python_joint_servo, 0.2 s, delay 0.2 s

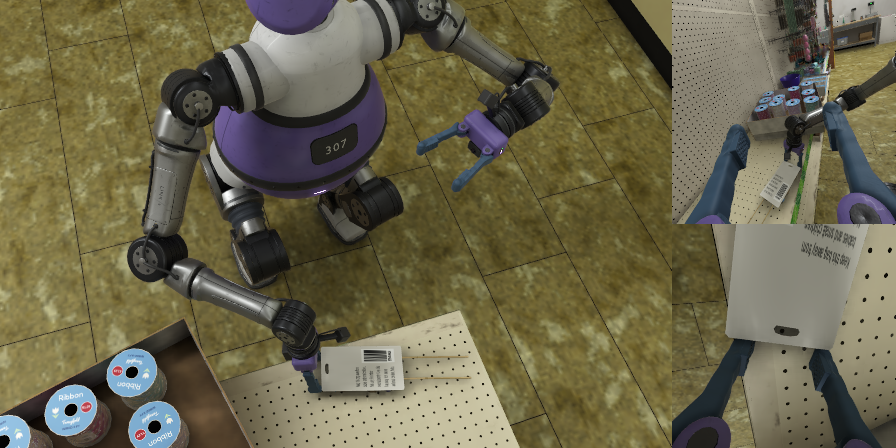R joints 32 35 -42 93 -138 81 -25, 526 -243 25, 24 10 -97, 85 -50 16, 60. L joints 46 42 -27 124 -73 49 -22, 419 68 469, 15 -99 -7, -99 -15 2, 80. Torso joints 13. Camera 901 -455 1456, -41 26 -87, 49 87 3
right.servo_j([0.550, 0.611, -0.741, 1.622, -2.404, 1.407, -0.431])
right.gripper.move(0.060)
left.servo_j([0.809, 0.734, -0.467, 2.156, -1.271, 0.861, -0.389])
left.gripper.move(0.080)
torso.move(0.013)

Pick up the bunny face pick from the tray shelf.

right.servo_j([0.688, 0.494, -0.808, 1.408, -2.338, 1.361, -0.689])
left.servo_j([0.877, 0.739, -0.568, 2.044, -1.304, 1.006, -0.447])
